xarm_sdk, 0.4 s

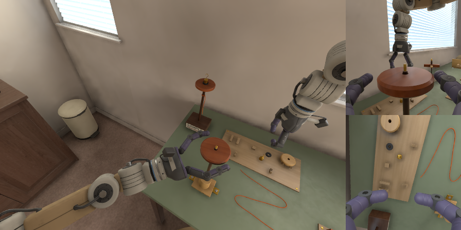R 350 -435 191, 9 1 -100, -82 56 -7, 37, tips 0 -31 133, 0 23 130. L 306 -182 264, 8 -99 14, -100 -8 0, 98, tips 0 58 146, 0 -57 147. Base. Head -12 46. Camera 98 -19 655, 68 -14 -72, -21 -98 0
right.set_servo_cartesian([349.8, -434.7, 190.9, -176.1, 3.3, -124.2])
right.set_gripper_position(250)
right.move_thumb(0.0, -30.5, 133.3)
right.move_index(0.0, 23.1, 129.7)
left.set_servo_cartesian([306.4, -181.7, 264.1, 0.7, -82.0, 94.1])
left.set_gripper_position(662)
left.move_thumb(0.0, 57.6, 146.2)
left.move_index(0.0, -57.2, 146.6)
base.move(0.0, 0.0, 0.0)
head.move(-12.0, 46.1)

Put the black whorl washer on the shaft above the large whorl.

right.set_servo_cartesian([362.8, -499.0, 103.8, -178.2, 0.4, -104.9])
right.set_gripper_position(243)
right.move_thumb(0.0, -26.7, 129.7)
right.move_index(0.0, 25.8, 130.5)
left.set_servo_cartesian([306.1, -184.4, 263.9, 0.8, -82.1, 94.1])
left.set_gripper_position(431)
left.move_thumb(0.0, 44.6, 146.2)
left.move_index(0.0, -38.9, 146.5)
base.move(0.1, 0.0, 0.0)
